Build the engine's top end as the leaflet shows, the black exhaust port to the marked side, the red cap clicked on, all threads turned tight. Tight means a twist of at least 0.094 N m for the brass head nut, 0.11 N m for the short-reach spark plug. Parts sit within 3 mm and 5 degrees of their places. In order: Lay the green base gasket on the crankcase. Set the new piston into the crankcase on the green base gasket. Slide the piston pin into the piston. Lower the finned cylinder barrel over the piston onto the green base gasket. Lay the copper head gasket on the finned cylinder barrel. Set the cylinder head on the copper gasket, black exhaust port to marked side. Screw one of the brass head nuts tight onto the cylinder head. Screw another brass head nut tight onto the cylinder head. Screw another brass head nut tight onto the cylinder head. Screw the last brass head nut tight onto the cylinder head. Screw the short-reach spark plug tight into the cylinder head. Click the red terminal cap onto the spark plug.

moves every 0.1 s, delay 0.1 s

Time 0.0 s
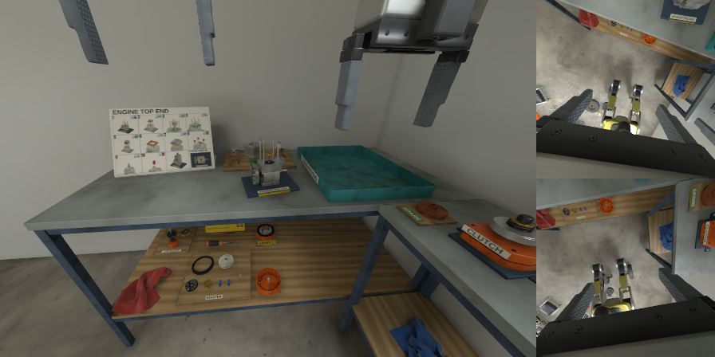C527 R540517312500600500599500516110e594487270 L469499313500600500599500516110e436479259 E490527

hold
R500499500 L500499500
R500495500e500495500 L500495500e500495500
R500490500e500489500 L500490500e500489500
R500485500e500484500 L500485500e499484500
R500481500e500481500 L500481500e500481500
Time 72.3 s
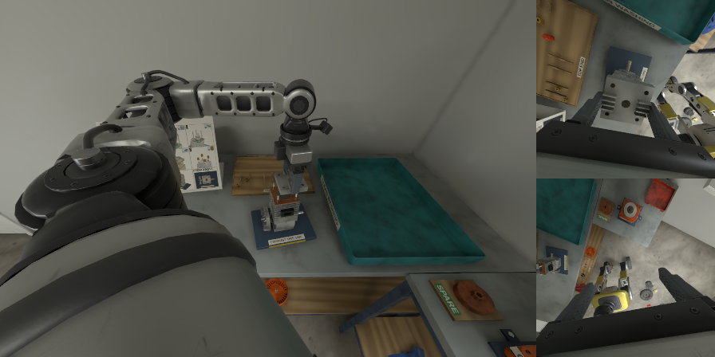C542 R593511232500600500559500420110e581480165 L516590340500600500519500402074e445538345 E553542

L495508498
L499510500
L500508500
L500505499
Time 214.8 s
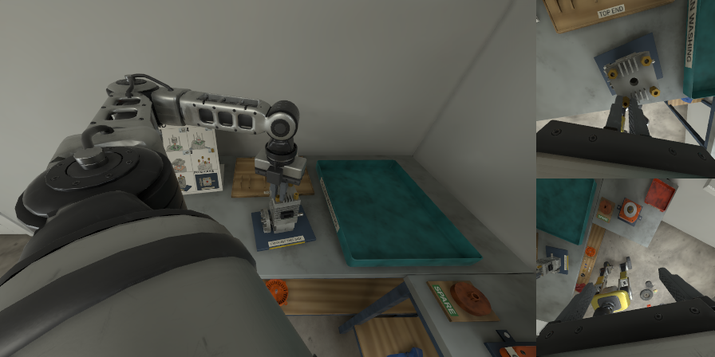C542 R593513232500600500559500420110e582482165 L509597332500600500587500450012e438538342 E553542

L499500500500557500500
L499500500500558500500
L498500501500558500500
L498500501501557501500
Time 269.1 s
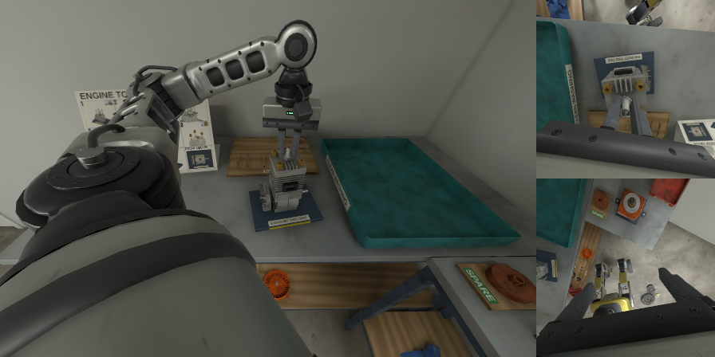C542 R593514232500600500559500420110e583483165 L514568339500600500404500526018e446537345 E553542

L497500498500559501500
L497500498500559501500
L497500498500555501500
L497500499500535501500
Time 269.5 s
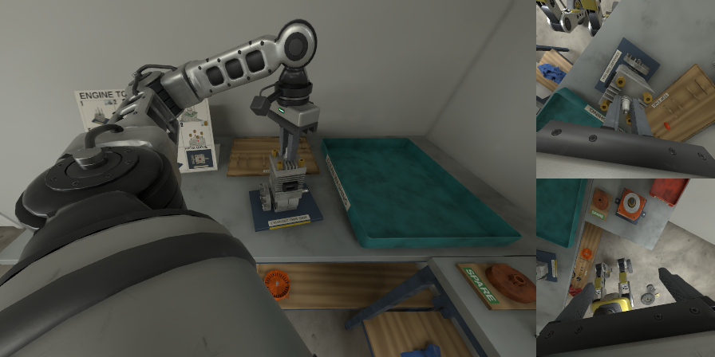C542 R593514232500600500559500420110e583483165 L514568339501600500458500591017e445536345 E553542

hold
L497500499500503501500
hold
L497500499500501501510
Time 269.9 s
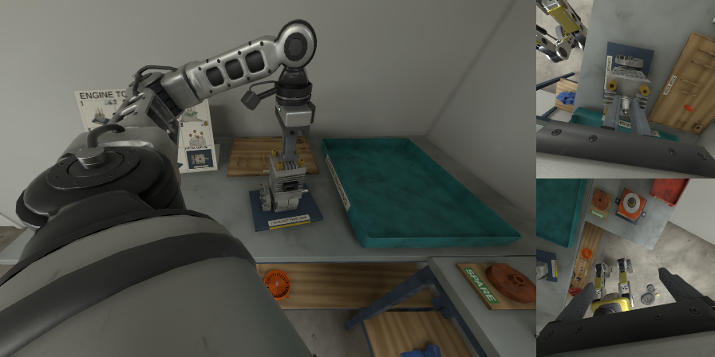C542 R593514232500600500559500420110e583483165 L514568339501600500487500599017e445537345 E553542

hold
hold
hold
L501500500500497500500
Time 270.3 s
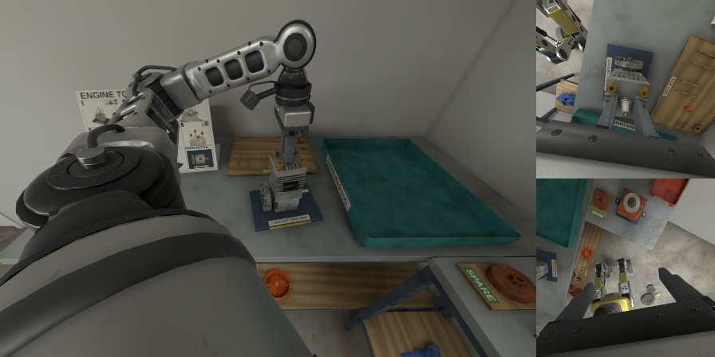C542 R593514232500600500559500420110e583483165 L514568339500600500488500599027e445537345 E553542

L500500500500477500500
L500499500500455500500
L500499500500445500500
Re500501500 L500500500500443500500e499496500
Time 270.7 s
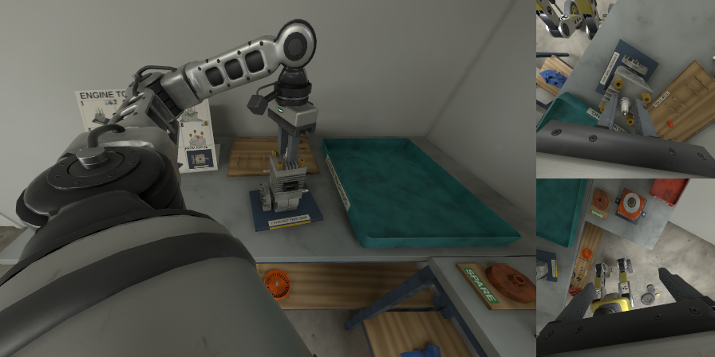C542 R593514232500600500559500420110e583483165 L514568339500600500445500584027e446537345 E553542

L500500500500443500500
L500500500500443500500
L500500500500443500500
L500500500500443500500
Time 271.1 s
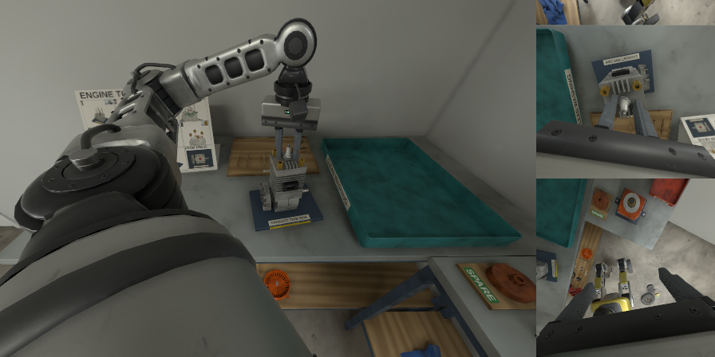C542 R593514232500600500559500420110e583483165 L514568339500600500400500501027e445536345 E553542

L500500500500444500500
L500500500500444500500
L500500500500443500500
L500500500500443500500e500497499
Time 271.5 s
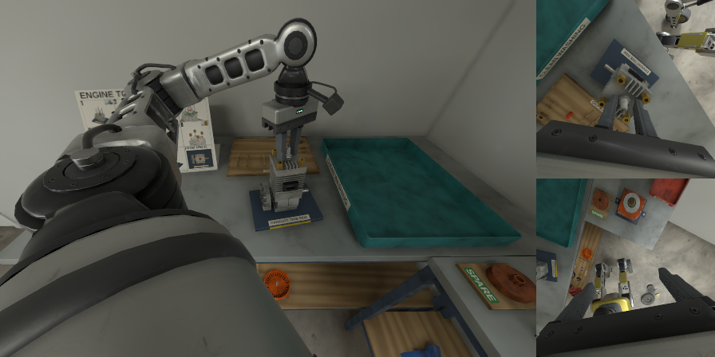C542 R593514232500600500559500420110e583483165 L514568339500600500434500425027e445536345 E553542

L500500500500443500500
L500500500500443500500
L500500500500444500500
L500500500500444500500
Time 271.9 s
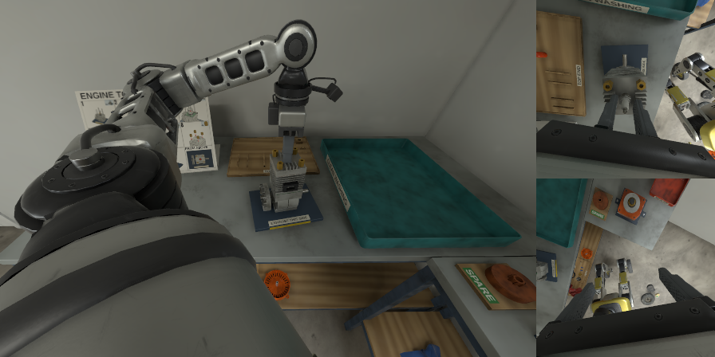C542 R593514232500600500559500420110e583483165 L514568339500600500503500400027e445536345 E553542

L500500500500443500500
L500500500500444500500
Re500501500 L500500500500451500500e498496499
L500500500500460500480
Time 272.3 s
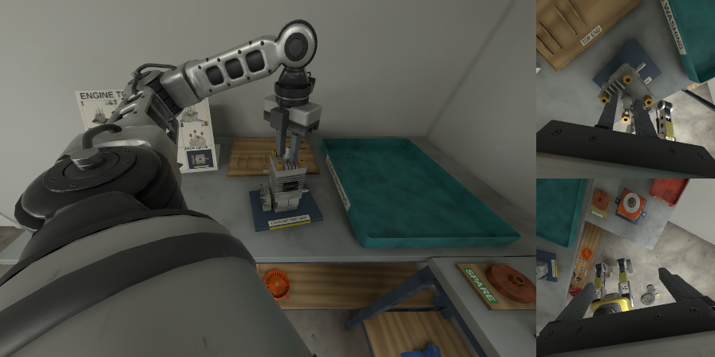C542 R593514232500600500559500420110e583483165 L514568339500600500577500436027e446536345 E553542

L500499500500476500500
L499500501500492500500
hold
L499500501500504500500
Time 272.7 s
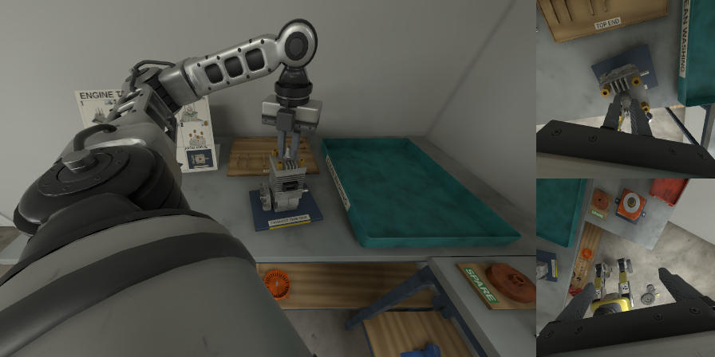C542 R593514232500600500559500420110e583483165 L514568339500600500592500461018e445535345 E553542

L499500501500522500500
L499500501500541500500
L499500501500551500500
L499500501500552500500
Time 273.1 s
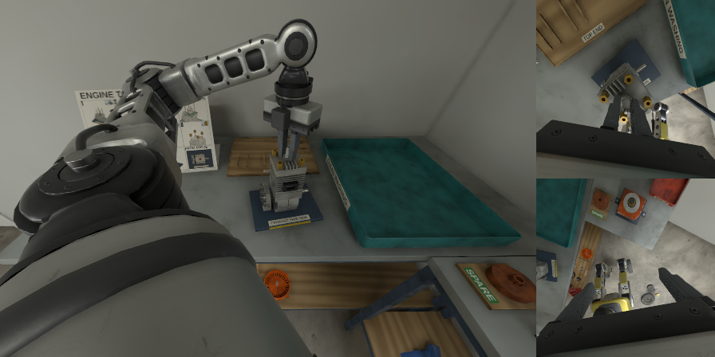C542 R593514232500600500559500420110e583483165 L514568339500600500560500420018e445535345 E553542

L500500500500552500500
L500500500500552500500
L500500499500552500500
L500500499500551500500
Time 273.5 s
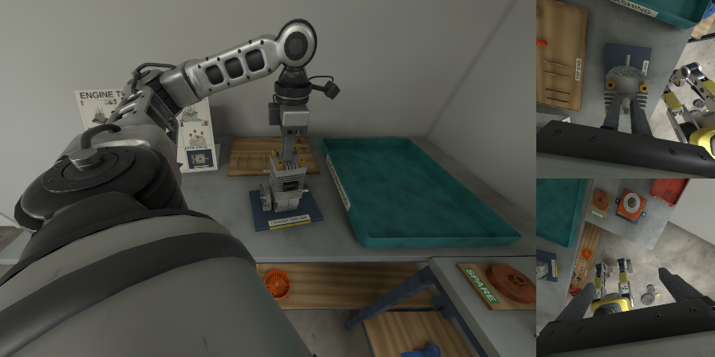C542 R593514232500600500559500420110e583483165 L514568339500600500496500400018e445536345 E553542

Re500501500 L500500499500552500500e499498500
Re497499500 L500500498500552500500
L500500498500552500500
L500500497499552500500
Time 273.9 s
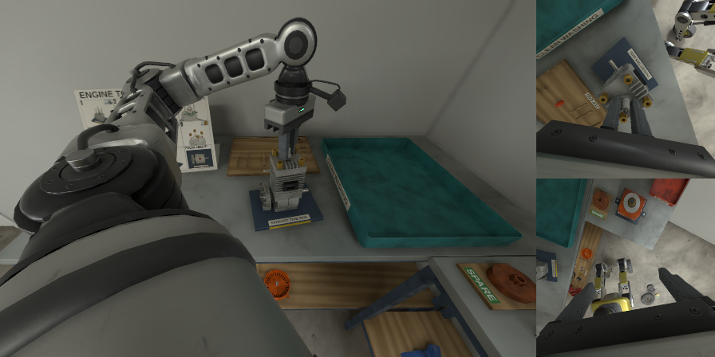C542 R593513232500600500559500420110e583483165 L514568339500600501427501432018e445535345 E553542

L499500497499552500500
L499500497499548500500
L498500496499530501500
L498500496499511501500
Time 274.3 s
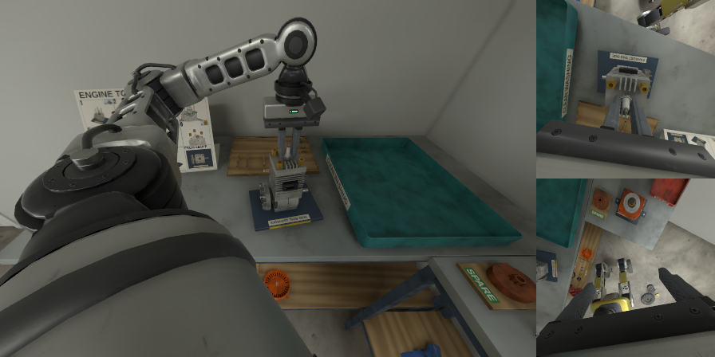C542 R593513232500600500559500420110e582482165 L514568339501600501400501499018e445536345 E553542

hold
hold
L498500496499513501500
L498500496499526501500
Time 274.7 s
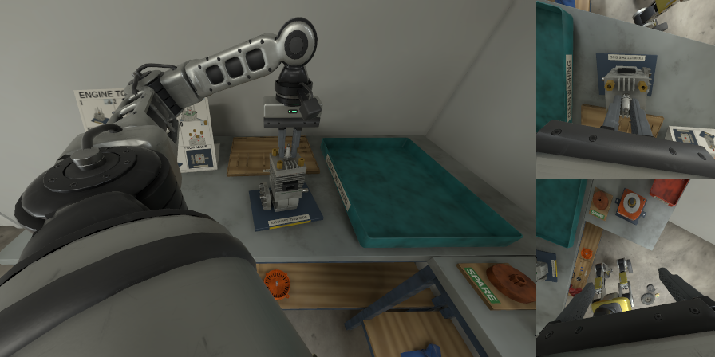C542 R593513232500600500559500420110e582482165 L514568339501600501400501503018e446536345 E553542

L498500496499531501500
L497500496499530501500e498498498
L497500497499519501500e499496499
hold
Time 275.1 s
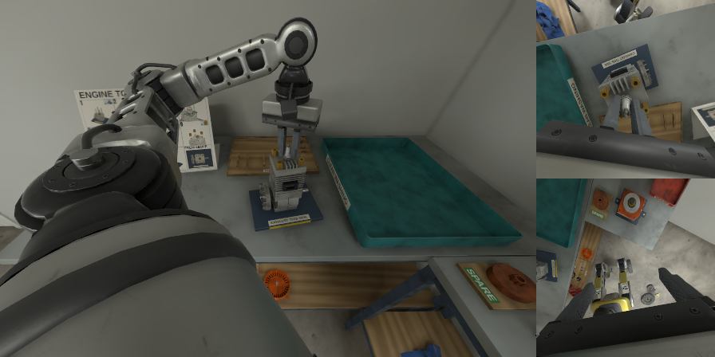C542 R593514232500600500559500420110e582482165 L514568339501600501410501543018e445536345 E553542

hold
L497500498500502501510
L497500498500502501509
hold
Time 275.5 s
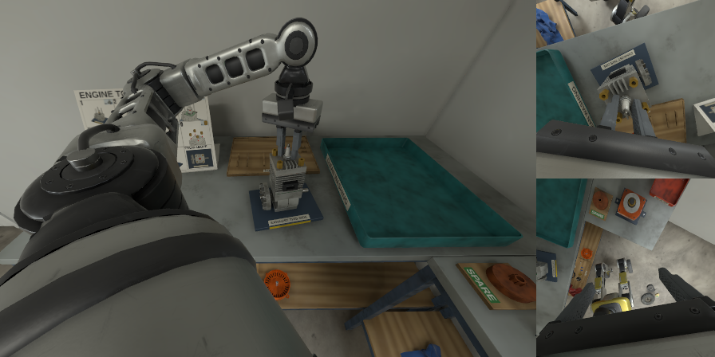C542 R593514232500600500559500420110e583482165 L514568339500600501411500546028e445535345 E553542

hold
L500498500
L500489500
L501479501500498500500
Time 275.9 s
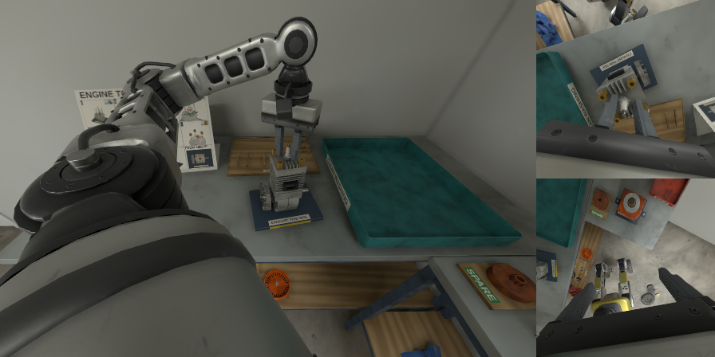C542 R593513232500600500559500420110e583482165 L513567339500600500412499547027e445535345 E553542

L501476507500490500500
L502480515500482500500
L503496529499479500500
L505512542500479500500
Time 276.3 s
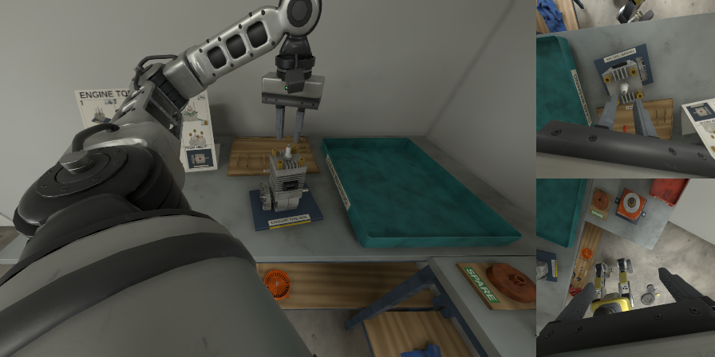C542 R593513232500600500559500420110e583482165 L514558344500600500404500530027e449533346 E553542

L505522547500482500500
L505524546501485500500
L504525546501486500500
L505525546501486500500
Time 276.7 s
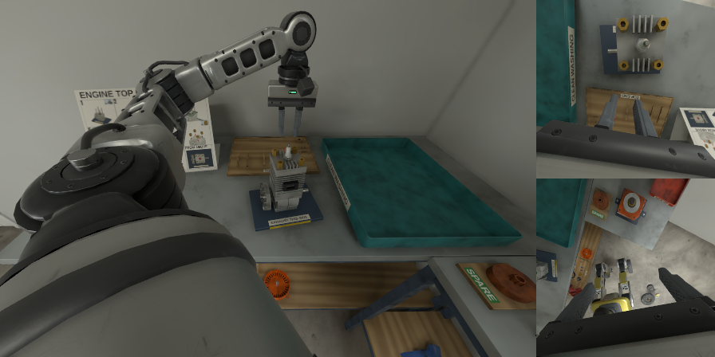C542 R593513232500600500559500420110e583482165 L517568366500600499400500500027e451536347 E553542

L505526546501486500500
L505527545501486500500
L505527544501486500500
L505528544501486500500
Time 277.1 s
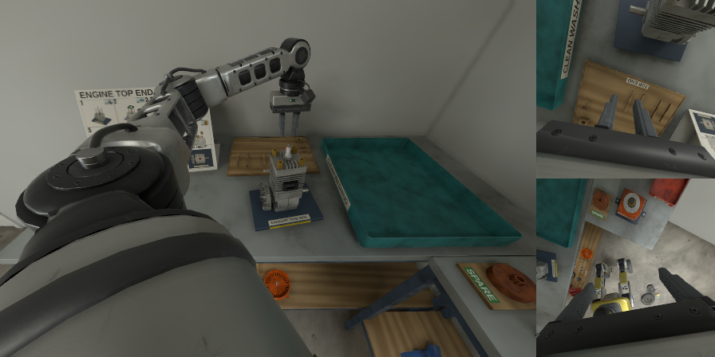C542 R593513232500600500559500420110e583482165 L519580386500600499402499478027e460539349 E553542

L505530543501484500500e528504502
L504532541501483500500
L504532535501483500500
L503532527501484500500
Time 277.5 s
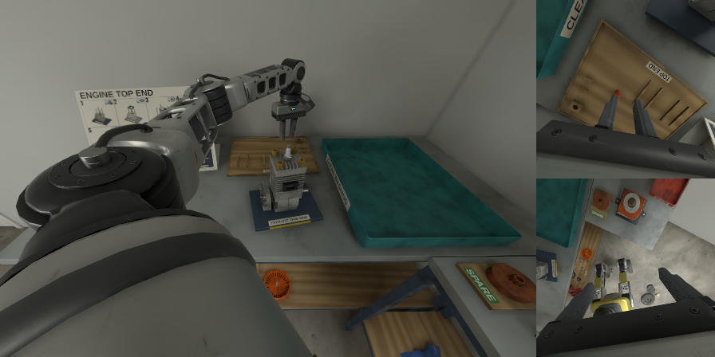C542 R593514232500600500559500420110e583482165 L521592402500600499409499458027e470541349 E553542

L502526516502490500500
L501519508
L500510504
L501503501
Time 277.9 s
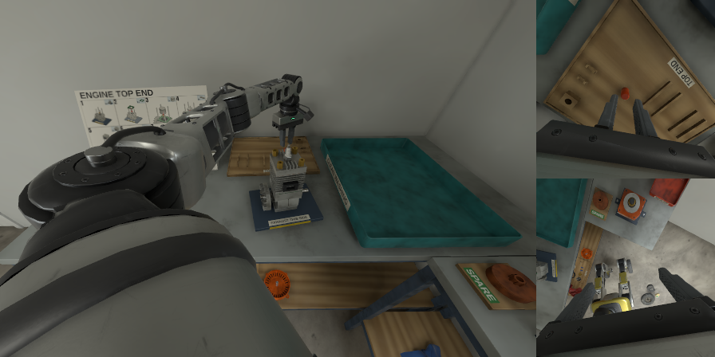C542 R593514232500600500559500420110e583482165 L522602408500600500415500447027e481544348 E553542

hold
hold
hold
L500507500
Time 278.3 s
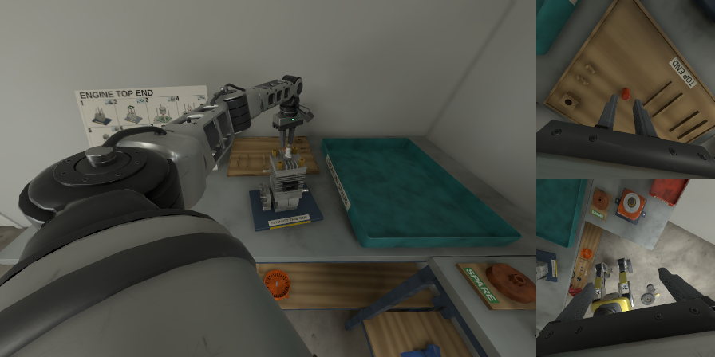C542 R593514232500600500559500420110e583482165 L522602408500600500415500447027e481545348 E553542

L500514500
L501517500
L501515500
L500512500
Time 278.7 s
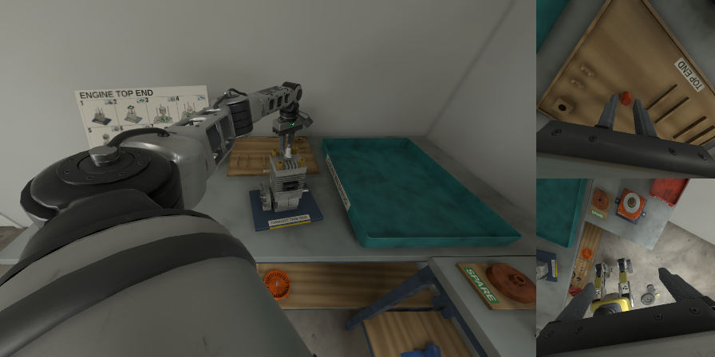C542 R593514232500600500559500420110e583482165 L522608408500600500415500447027e482547348 E553542

L500509500
hold
L500501500
L500500500500500500482
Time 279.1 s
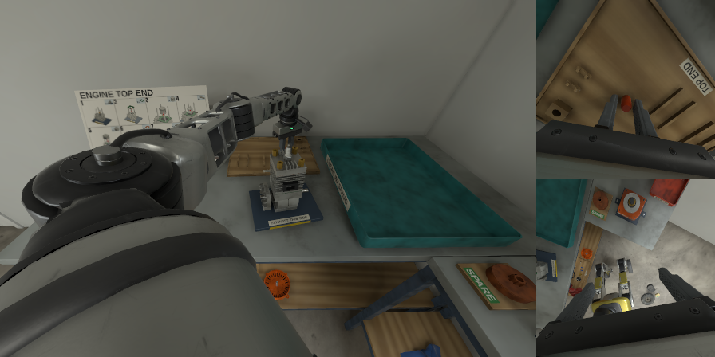C542 R593514232500600500559500420110e583482165 L522611408500600500415500447027e483549347 E553542

hold
hold
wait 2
L499500500500500500493
hold
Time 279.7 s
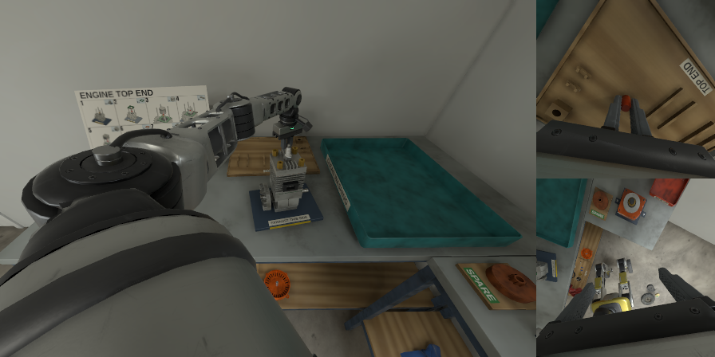C542 R593514232500600500559500420110e583482165 L522611408500600500415500447016e483549347 E553542

L500500500
hold
L500498500
L500489500500502500500
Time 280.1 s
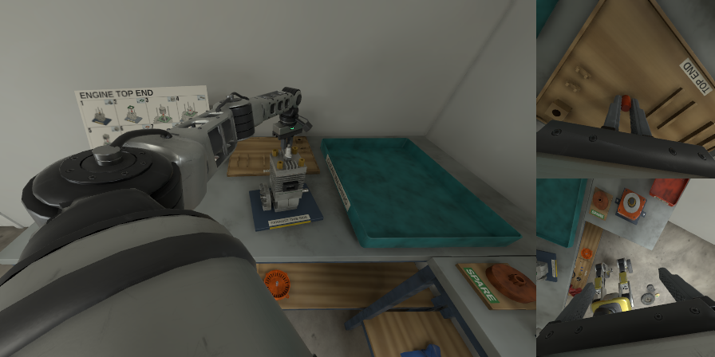C542 R593514232500600500559500420110e583482165 L522611408500600500415500447016e483549347 E553542

L500477499500505500500
L500463495500511500500
L499455490500517500500
L498453482499520500500e473482502
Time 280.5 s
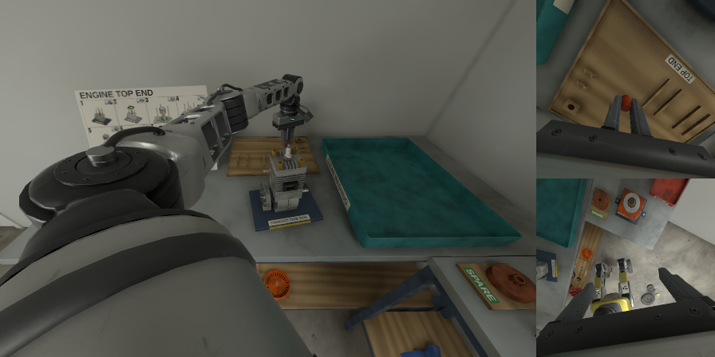C542 R593514232500600500559500420110e583482165 L522598406500600501409500458016e479545348 E553542

L497455475499520500500e472483502
L496460469499519500500e470487500
L496464464499518500500
L496468460499517500500
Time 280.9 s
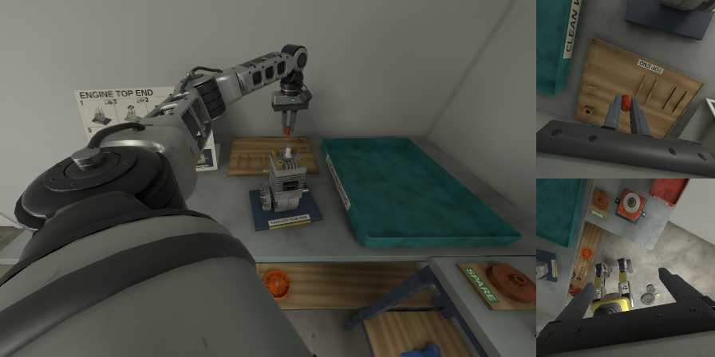C542 R593514232500600500559500420110e583482165 L520579395500600501401500487016e467538349 E553542

L496471457499516500500
L496474455499516500500
L496476454499515500500
L495478453499513500500
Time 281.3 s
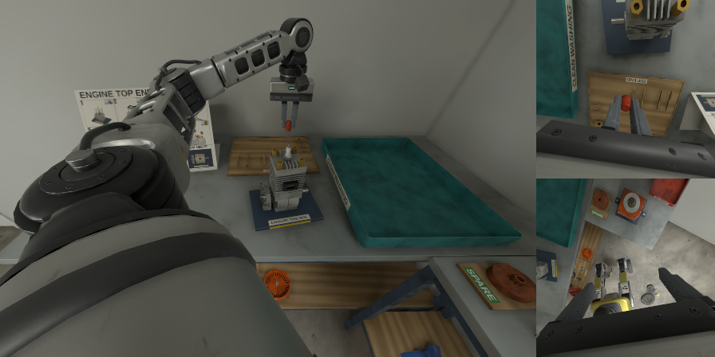C542 R593513232500600500559500420110e583482165 L518565373500600501401500514016e454535348 E553542

L495479453499512500500
L496479453499512500500
L496480453499513500500e495492498
L496484455499515500500e495491498
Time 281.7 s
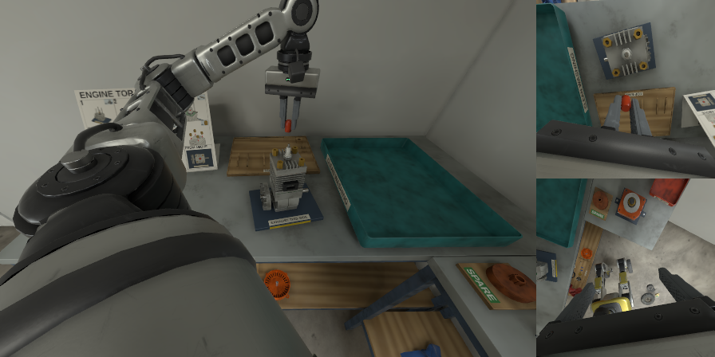C542 R593513232500600500559500420110e583482165 L515557355500600501405500531016e451534347 E553542

L496489460499515501500e496490498
L498496471498513501500
L500502483498511500500
L500503492
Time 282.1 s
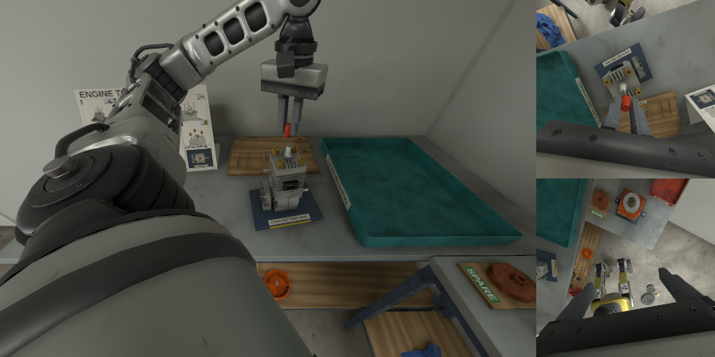C542 R593513232500600500559500420110e583482165 L514553340500600501413499550016e449530346 E553542

L500501497500502500500
hold
hold
hold
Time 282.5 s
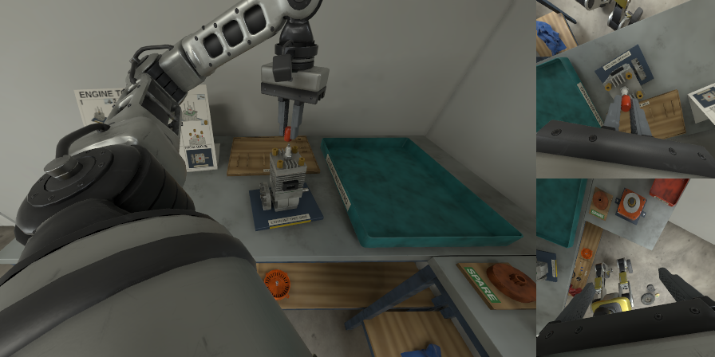C542 R593513232500600500559500420110e583482165 L514554339500600500415499553016e449530346 E553542

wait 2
L501505502
L502510504
L501511503
L501511501
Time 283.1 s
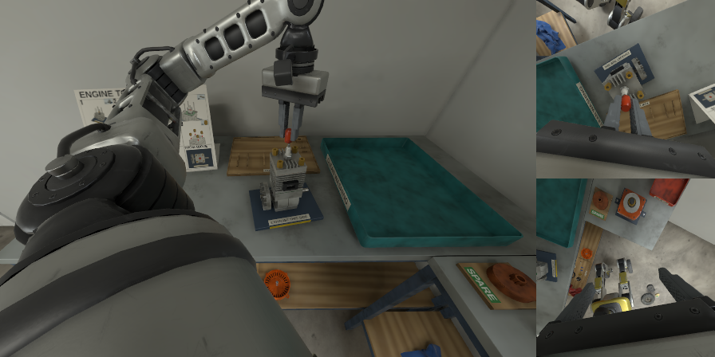C542 R593513232500600500559500420110e583482165 L514556340499600500415499553016e449530346 E553542

L500510500
L500509500
L500509500
hold
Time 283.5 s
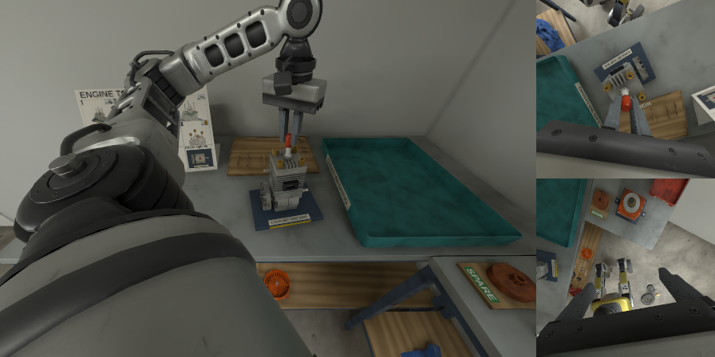C542 R593513232500600500559500420110e583482165 L514559340500600501415500553016e448531346 E553542

hold
L500505501
L499502501
hold
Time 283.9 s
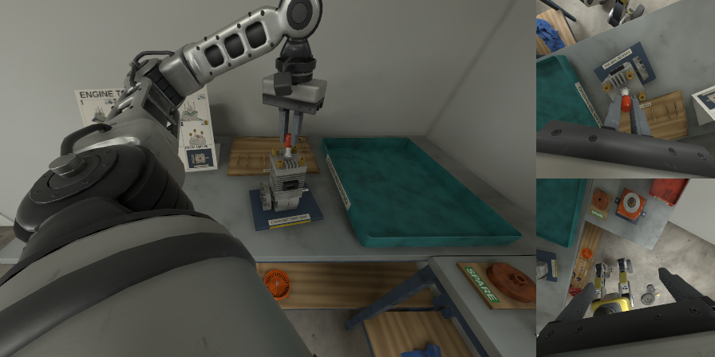C542 R593513232500600500559500420110e583482165 L514559340500600501415500553016e448531346 E553542

L498502500500500500500
L498502499
hold
L499502498
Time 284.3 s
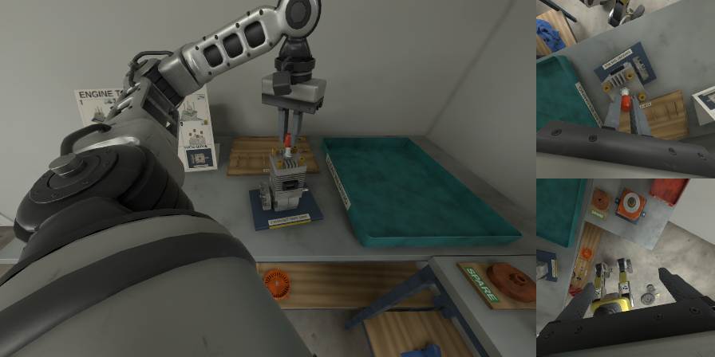C542 R593513232500600500559500420110e582482165 L514559340501600501415500553016e447531346 E553542

L500502498
L501502499
L502502500
L502502501
